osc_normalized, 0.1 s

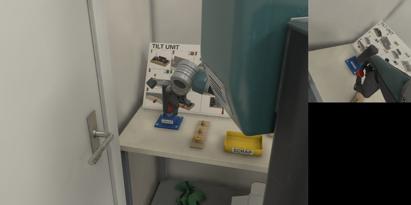R 552 79 118, 6 0 -100, 100 0 6, 8, tips 18 32 106, 18 66 107, 6 45 62, -10 43 56, -22 42 51. Base. Camera -420 279 666, 88 -12 -46, -16 -99 -4

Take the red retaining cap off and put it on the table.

[-0.022, 0.004, -0.136, 0.000, 0.000, 0.000, 1.00, -0.004, -0.017, 0.013, -0.001, 0.025, 0.012, 0.000, 0.000, 0.000, 0.000, 0.000, 0.000, 0.000, 0.000, 0.000, 0.000, 0.000, 0.000]
